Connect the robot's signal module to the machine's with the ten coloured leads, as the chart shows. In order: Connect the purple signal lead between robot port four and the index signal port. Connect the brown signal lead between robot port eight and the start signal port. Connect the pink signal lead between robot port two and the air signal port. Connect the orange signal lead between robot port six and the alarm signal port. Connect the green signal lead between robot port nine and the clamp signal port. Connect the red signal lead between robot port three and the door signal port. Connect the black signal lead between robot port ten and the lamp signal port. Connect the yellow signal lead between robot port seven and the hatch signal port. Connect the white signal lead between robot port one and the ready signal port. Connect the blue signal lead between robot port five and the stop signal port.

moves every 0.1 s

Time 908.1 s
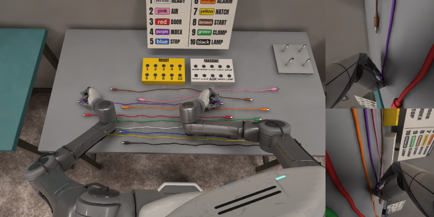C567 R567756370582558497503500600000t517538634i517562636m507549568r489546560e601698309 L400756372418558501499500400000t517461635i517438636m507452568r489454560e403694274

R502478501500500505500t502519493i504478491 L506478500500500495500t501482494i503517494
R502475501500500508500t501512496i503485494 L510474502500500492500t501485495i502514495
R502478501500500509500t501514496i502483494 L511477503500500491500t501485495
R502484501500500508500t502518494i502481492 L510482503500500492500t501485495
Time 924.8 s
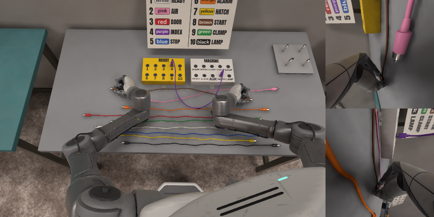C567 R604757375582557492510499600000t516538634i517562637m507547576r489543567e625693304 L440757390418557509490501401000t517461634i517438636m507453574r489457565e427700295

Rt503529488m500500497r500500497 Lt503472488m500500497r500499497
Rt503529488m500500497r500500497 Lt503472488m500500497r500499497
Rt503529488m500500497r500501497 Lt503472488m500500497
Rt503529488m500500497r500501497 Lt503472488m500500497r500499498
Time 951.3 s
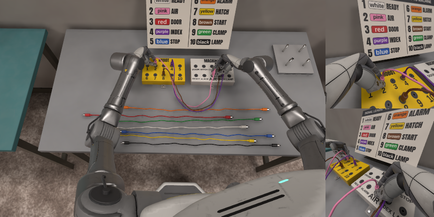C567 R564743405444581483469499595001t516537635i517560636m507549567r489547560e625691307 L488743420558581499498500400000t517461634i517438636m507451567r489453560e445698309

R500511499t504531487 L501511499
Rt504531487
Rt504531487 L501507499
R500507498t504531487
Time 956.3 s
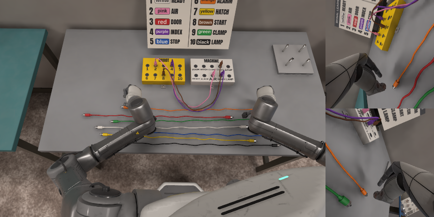C567 R621742363557582499502500600009t516532635i517568635m507547580r489544572e655688277 L457742366443582510483500401010t515468634i517431636m507454580r489457571e416703277

R505506494 L497505493
R503502496 L498503495
hold
hold
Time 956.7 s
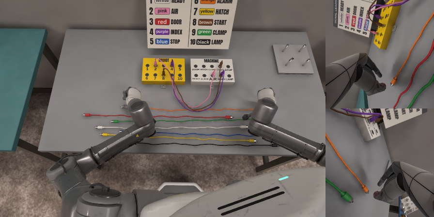C567 R623743362558581499501500600009t516532635i517568635m507547580r489544572e655689275 L456743364442581510483500401010t515468634i517431636m507454580r489457571e416704276

hold
hold
R499506499501500495500 L500505499501498505500
R499513499501500489500e488508510 L500512500502496510500
R498519500500500485500 L500519501502495515500
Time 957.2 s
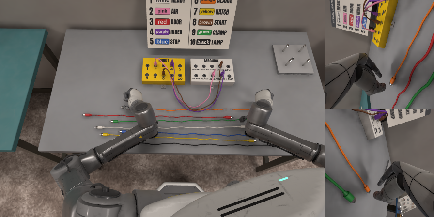C567 R623746362566575500502499600009t516532635i517568635m507547580r489544572e653690277 L456746364434575509486500401010t515468634i517431636m507454580r489457571e419705277

R498521501500499483500 L500521501502495517500
R498521500500499483500 L501521500501495517500
R498518498500499485500 L501519499501496514500
R498514498500500491500 L501515499501497509500
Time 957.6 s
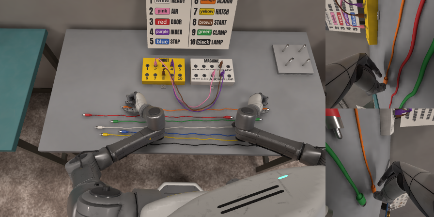C567 R623754362581559500500500600009t516532635i517568635m507547580r489544572e645696281 L456754365419559505493500400010t515468634i517431636m507454580r489457571e428709281

R499511498500500496500 L500511499501499504500
R500508499 L500507499
R499505499 L500505499
hold
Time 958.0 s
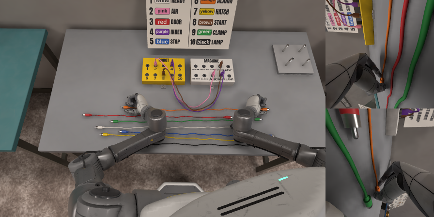C567 R623757362582557500501500600009t515532635i516568635m507547580r489544572e643697282 L456757365418557506493500400010t515468634i516431636m507454580r489457571e431710281

Rt500500499
Rt500500499
hold
Rt500502500 Lt500497500i500502500
Rt501504500i501497500 Lt501494500i501505500
hold
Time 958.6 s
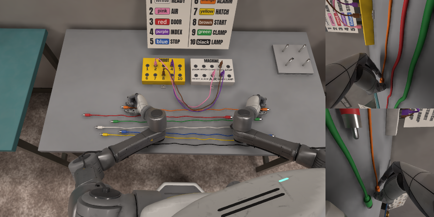C567 R623757362582557500501500600009t516532634i516568635m507547580r489544572e643698282 L456757365418557506493500400009t516467635i516432636m507454580r489457571e431710281

Rt501505500i500496500 L499502499t501493500i501507500
Rt501505500i501495500 Lt501493499i501507499
R500502499t501506500i501495500 Lt501492499i501508499
Rt501507500i501495500 L499502499t502491499i501508499
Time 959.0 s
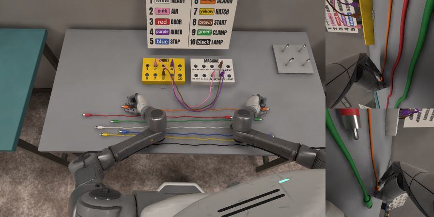C567 R623757362582557500501499600005t516534635i517565636m507547580r489544572e643698282 L456757365418557506493500400003t516464636i517437636m507453580r489457571e431710281

Rt502508499i501494499 Lt501490497i501507498
Rt502509499i501493500 Lt502480493i503517493m500500497r500499498
Rt501506498i500497499 Lt503470487i505527487r500500497
Rt502516495i502488495m500500498r500500498 Lt504469487i506529486m500500496r500500497
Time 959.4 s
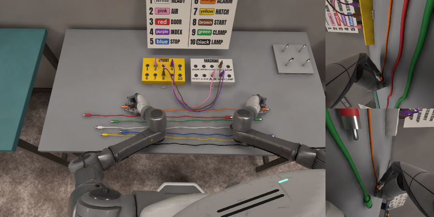C567 R623757362582557500501500600003t516536636i517563636m507547580r489544572e642698282 L456757365418557506493500400000t516462635i517438636m507453577r489456569e431710281

Rt503527490i504478490m500500496r500500497 Lt504469487m500500497r500500497
Rt504533486i506471486r500500497 Lt504469487m500500497r500500497
Rt504533486i505473487m500500497r500500497 Lt504469487m500500497r500500497
Rt504533486m500500497r500500497 Lt504469487m500500497r500499497
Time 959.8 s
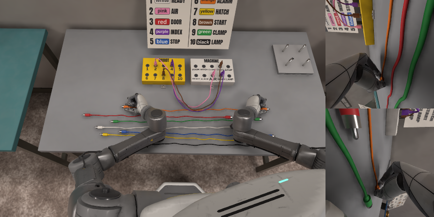C567 R623757362582557500501500600000t516537635i517561635m507547576r489544567e643698282 L456757365418557506493500400000t516462635i517438636m507453574r489456565e431710281

Rt504532486m500500497r500500497 Lt504469487m500500497r500499497
Rt504532486m500500497r500500497 Lt504469487m500500497r500499497
Rt504532486m500500497r500501497 Lt503469487m500500497
Rt504532487m500500497r500501497 Lt503469487m500500497r500499498
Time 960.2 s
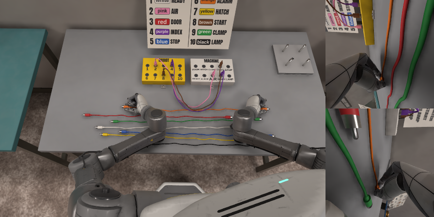C567 R623757362582557500501499600000t516538635i518561635m507547572r489544563e643698282 L456757365418557506493500400000t516462635i517438636m507453570r489455562e431710281

R500500499t504532487m500500497r500501497 L500500499t503469487m500499498
R500497499t504532487m500500497r500501498 L500497499t503469487m500499498r500498499e497497502
R500490499500499502500t504532487m500501497r500501498 L499490498500500498500t503469487m500499499e494496502
R500483497500499503500t504531487r500501499 L499482496500500497500t503473489i505526488
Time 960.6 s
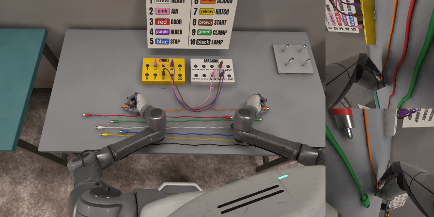C567 R623754362581559500500499600000t516538635i518561636m507548568r489546561e644697281 L456754365419558506493500400001t516462635i517438636m507452568r489453560e430709281

R500477493499499506500t503524491i503479491r500501499e515488498 L500477493500500494500t502481493i503518493
R500475491498499508500t502516495i501487495 L500475492500499492500t502483494i503516494
R500479493498499508500t502517494i500485494 L500479493500499492500t502480493i504519493
R500486495499499507500t503520493i500482493 L499486495500500493500t502477491i504521491
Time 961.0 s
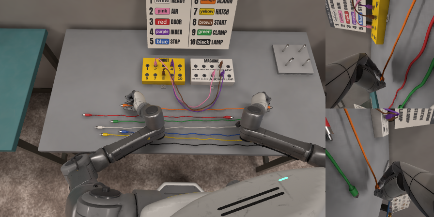C567 R622746359574567500498501600001t516538635i517562636m507548568r489547560e650692279 L456746362426567505494501400001t516462635i520438636m507452568r489453560e425708279

R500493497t502518494i502483494 L499493497t502474490i503524489
Rt502516495i502486495 Lt502483494i500517493m500500499
Rt502515495 L500499499t501485495i500515494
Rt502515495 Lt502485496
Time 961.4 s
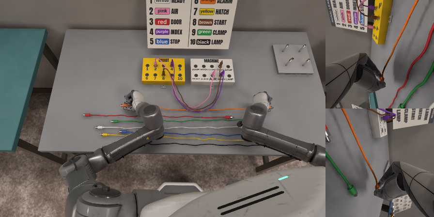C567 R622745359573569501498501600001t516538635i517563636m507548568r489547560e652691278 L456745362427568505493501400001t516462635i517438636m507452567r489453560e424708278

Rt502515495 Lt502485495
Lt502484495
L499500499
L499501499
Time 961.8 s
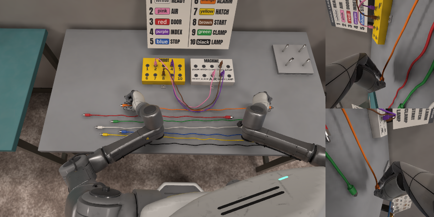C567 R622745359573568501498501600001t516538635i517563636m507548568r489547560e652691278 L456745362427568505493501400002t516462635i517438636m507452567r489453560e424708278

hold
hold
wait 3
R498495493500500502500 L500496493500500498500
R497492485499500503500 L500493485500499497500
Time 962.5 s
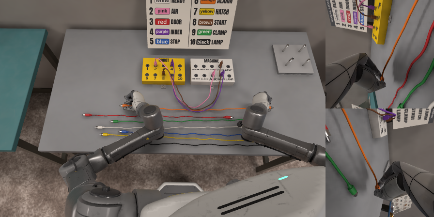C567 R622745358572569501498502600001t516538635i517563636m507548568r489547560e652691277 L456745361428569505493501400002t516462635i517438636m507452567r489453560e424708277

R495487475499499505500 L499488475500499495500
R493483468499499507500 L499483468500500493500e486499481
R489476463499499510500t502517495i503484494e516491481 L500476464500500490500t502483494i503516494m500500501e483497478
R483471465498498513500t502520493i503481492e516489483 L501472465499499487500t502480493i503519493
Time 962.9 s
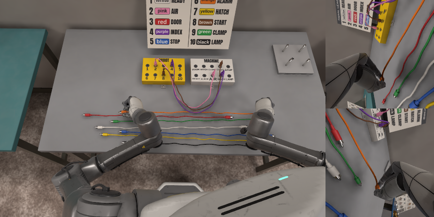C567 R620740349566575501496502600001t516538635i517563636m507548568r489547560e658689270 L456740351433574505493501400002t516462635i517438636m507451567r489453560e418708269

R478469482497497516500t502522492i504478491e511489494 L502469481499499484500t503477492i504522491
R474468503496497518500t503525491i505476490 L503469501499499482500t503475491i505524490
R472470522496497519500t503528489i505474488 L505470520499499480500t503472489i505527488
R470470533496497520500t504531487i506471486 L506471530499499480500t504470487i506530486
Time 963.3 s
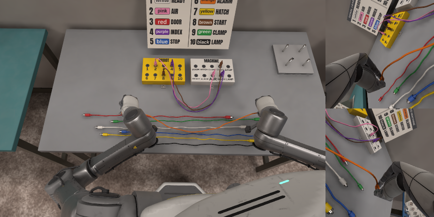C567 R608727346545589500491505599001t516538635i517562636m507548568r489547560e660685271 L459727348456590503495501400001t516462635i517438636m507452568r489453560e416707267

R470471537496497520500t504530487 L506471534499500480500t503473489i505527488
R470472537497497520500t503530487 L506473534500500480500t504470487i506529486
R470476537497497520500t503530487 L506476534500500480500t503470488
R469481537497497521500t503530487e487496527 L506481534500499480500t503470488
